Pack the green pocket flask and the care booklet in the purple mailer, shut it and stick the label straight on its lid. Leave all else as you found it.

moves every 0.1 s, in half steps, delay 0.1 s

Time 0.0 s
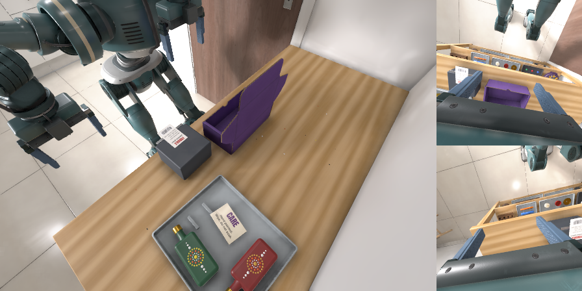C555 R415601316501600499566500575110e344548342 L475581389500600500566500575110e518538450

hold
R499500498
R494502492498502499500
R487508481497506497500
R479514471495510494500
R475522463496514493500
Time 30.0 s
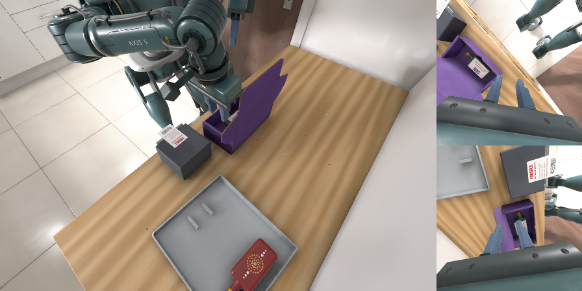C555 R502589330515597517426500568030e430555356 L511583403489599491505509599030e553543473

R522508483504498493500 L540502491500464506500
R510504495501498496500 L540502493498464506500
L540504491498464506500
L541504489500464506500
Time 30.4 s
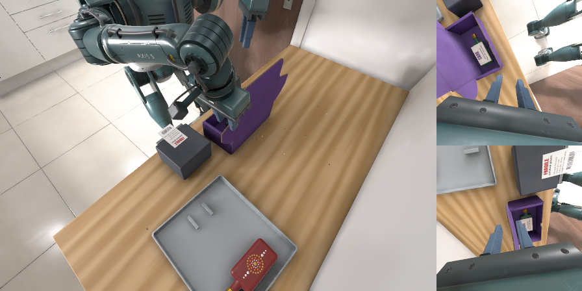C555 R504590327518597519425501566030e434557357 L519584401488599488480509598030e555543476

L542504485500464508500
L549508475500464508500
L557514463500464508500
L562520447500464508500
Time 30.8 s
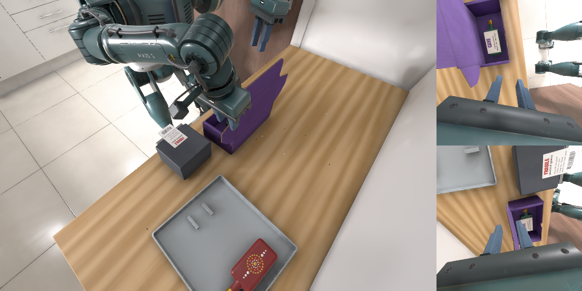C555 R505590328518597519425501566030e434557357 L529585397485598485454507588030e556545477

L567522436502464509500e489512459
L565520436502466509500e485510454
L559518440500470506500
L542514456499480504500
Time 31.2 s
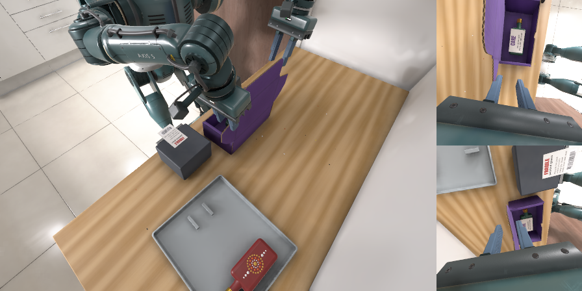C555 R505590327518597519425501566030e434557357 L545590382483597481430501571030e554549467

L524510474499488502500
L512504489
hold
hold
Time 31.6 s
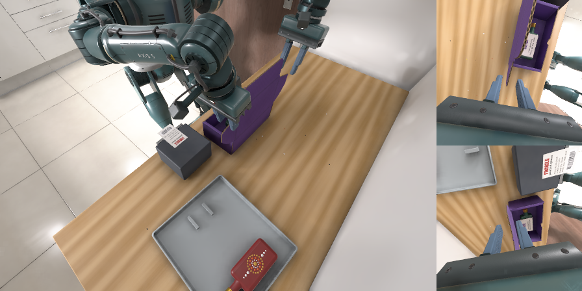C555 R505590328518597519425501566030e434557357 L549591378483596480426500567030e552551464

hold
R502504501 L497502497
R503510503 L495506494
R505520506 L492516491499498502500
R505530506502500501500 L491524489
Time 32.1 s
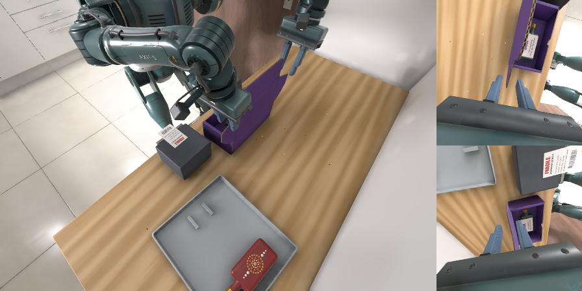C555 R505592328518597519425501566030e434558356 L548593377482596480426500567030e552551463

R505534506 L491530489
R505532506 L492532491
R505524506 L495526496
R503516505 L497514497
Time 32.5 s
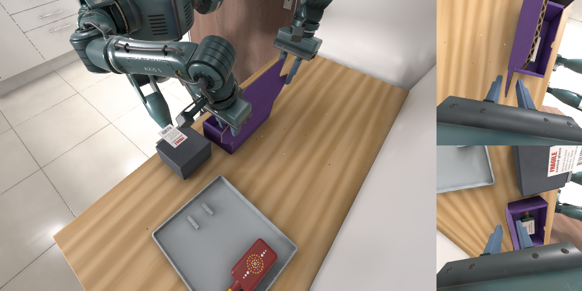C555 R506598329518597519425500566030e433561355 L546599376482596480425500567030e553554462

R501506502 L500506500
R500502500 L500502500
hold
hold
R500500500500500500470 L500500500500500500470
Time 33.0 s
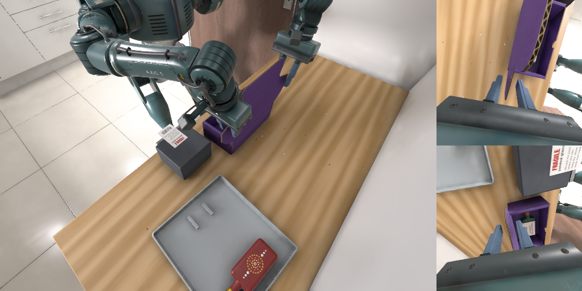C555 R506600330518597519425500566030e433562355 L546600375482596479425500567030e553554462

hold
hold
hold
hold
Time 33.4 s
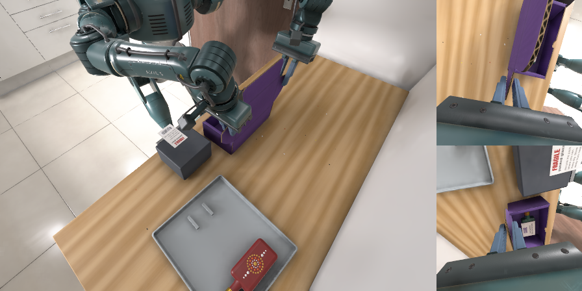C555 R506600330518597519425500566008e433562355 L546600375482596479425500567010e553554462

hold
hold
hold
R500500500500506500500e492492500 L498500499500496500500
R499500502500512500500 L498500501500490500500
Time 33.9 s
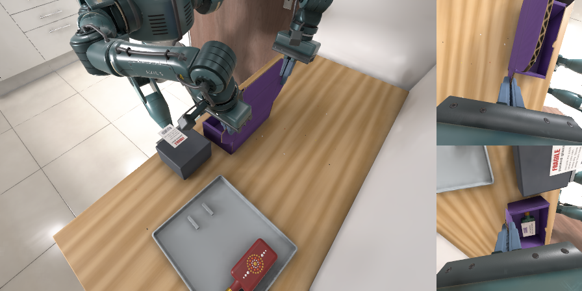C555 R506600330518597519426500567002e432561355 L546600375482596480425500566002e553554462

R497500503500520500500 L495500503501480498500
R496500505500526500500 L495502503501472498500
R496500507500532500500 L494502505501468498500
R496500507500538500500 L493502504502464501500
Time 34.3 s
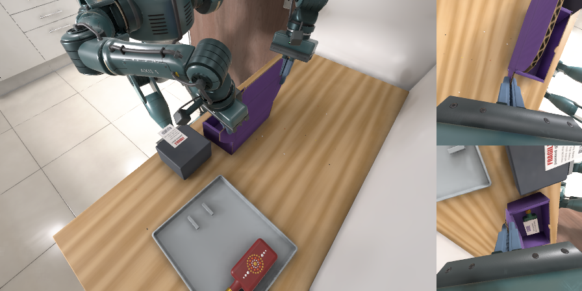C555 R506600330521596516435501576002e428561353 L545600376485596477417500555002e554553464

R495500509500540500500 L493502504502462501500
R495500509500538500500 L493502502502462501500
R496500507500538500500e478490496 L493502502502462499500
R498500508500538500500e480486498 L491502502502460499500
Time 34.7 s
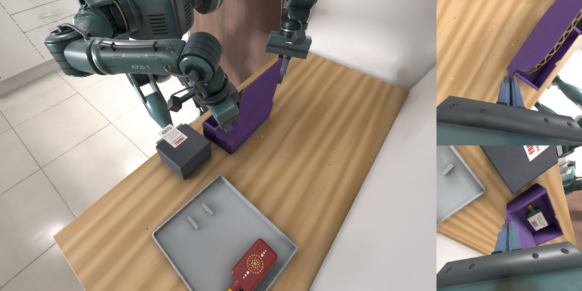C555 R505600332525596510460501591002e422560351 L544600377492596474405500531002e554551466

R498500508500538500500 L491502502502460501500
R500500508502538501500 L491500502502462501500e488476499
R500500508502538501500 L492500500502462501500
R500500508500540500500 L492500500500462500500
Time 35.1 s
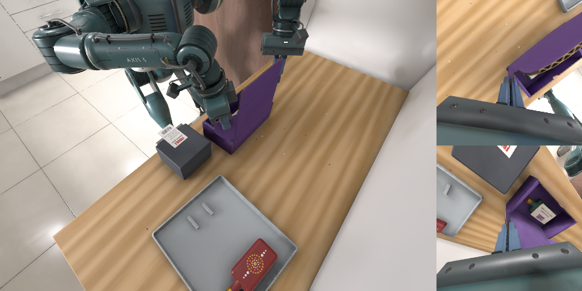C555 R504600334527596503487501599002e418558351 L542600377499596473400500502002e552546467

R500500508500540500500 L492500500500462500500
R500500506500538500500 L492500498502462501500
R500500506501538502500 L492500498502460501500
R502500507500538500500e505482506 L492500498502460501500
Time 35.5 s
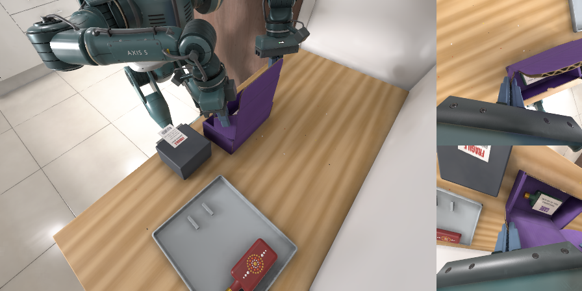C555 R504600335527596495517501599002e417556351 L540600377507596474404499473002e550543465

R502500509500538500500 L492500498500462500500
R502500507500540500500 L493500496500462500500
R502500507500540500500 L493500496500462500500
R504500507500538500500 L493500496500462500500
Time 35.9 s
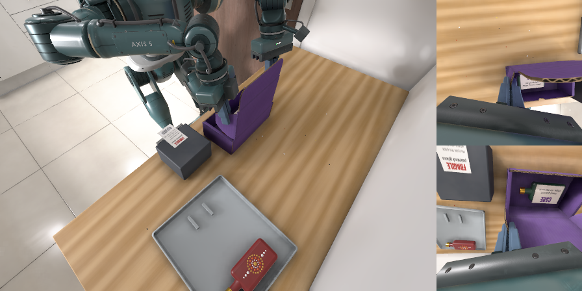C555 R505600337524596488544500590002e418553352 L538600376514596477416499446002e546540462

R504500507500536500500 L495500496500462500500
R502502507499534498500 L495500496497466497500
R498504508492526491500 L492502500492474491500
R493506510488518486500e471488498 L488504505486482485500e483472508
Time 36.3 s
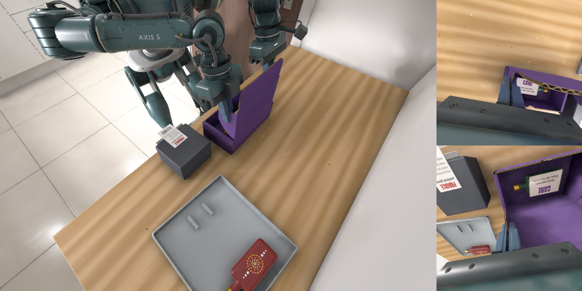C555 R506600339521596481567500574002e420551353 L537600375520596481433499425002e542538459

R488510511483510480500e457490496 L487508509481492480500e483466514
R486512512480504477500e450498493 L486510511480498477500
R484514512478500475500e450502493 L486510512478498475500
R486514512478500475500 L486512512478498475500
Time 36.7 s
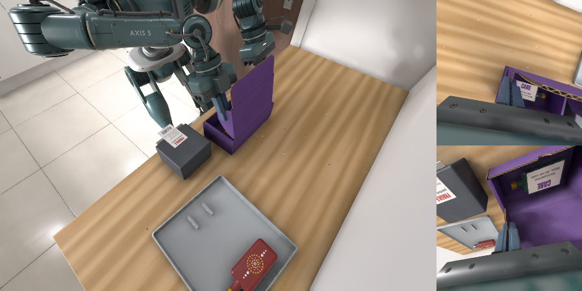C555 R503602341535587465573498569002e408550352 L534602377537587469439497421002e537530462

R486516512478500475500 L486514512478500475500
R486520511478500475500 L488516511478500475500
R488520511480500475500 L489516509478498477500e478494483
R489520509480500475500 L489516509476498476500e488510476
